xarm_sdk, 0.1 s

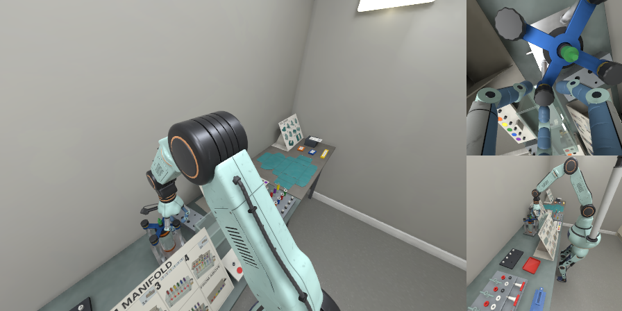R 485 1 211, 0 0 -100, 58 -81 0, 39, tips 0 -27 147, 24 14 146, -24 14 146. Base. Camera 29 143 804, 57 -63 -53, -74 -67 0
arm.set_servo_cartesian([485.3, 0.9, 211.0, -179.8, 0.0, 35.4])
arm.set_gripper_position(235)
arm.move_thumb(0.0, -27.5, 146.9)
arm.move_index(24.0, 13.9, 146.4)
arm.move_middle(-24.0, 13.8, 146.4)
base.move(0.0, 0.0, 0.0)

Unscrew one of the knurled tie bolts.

arm.set_servo_cartesian([485.4, 0.9, 211.0, -179.8, 0.0, 7.9])
arm.set_gripper_position(238)
arm.move_index(24.0, 13.6, 146.5)
arm.move_middle(-24.5, 13.8, 146.4)
base.move(-0.1, 0.0, 0.0)
